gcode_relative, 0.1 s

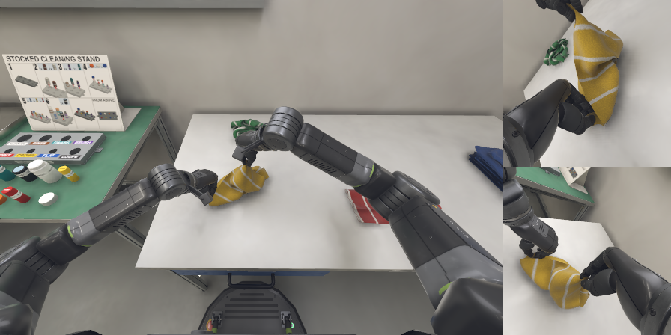R 480 16 947, 4 3 -100, 79 61 5, 0, tips 12 38 124, 21 50 126, 4 46 110, -12 50 118, -26 53 107. L 441 144 817, 1 -1 -100, -87 49 -1, 0, tips 15 -30 124, 21 -45 124, 4 -46 125, -12 -47 121, -28 -49 109. Base. Head 0 47. Camera 93 1 1373, 65 0 -76, 0 -100 0

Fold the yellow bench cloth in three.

T1 G91 G1 X0.2 Y-4.1 Z3.7 A0.0 B0.0 C-0.2 S0.0
T2 G91 G1 X-1.4 Y1.9 Z10.9 A0.0 B0.0 C0.0 S0.0
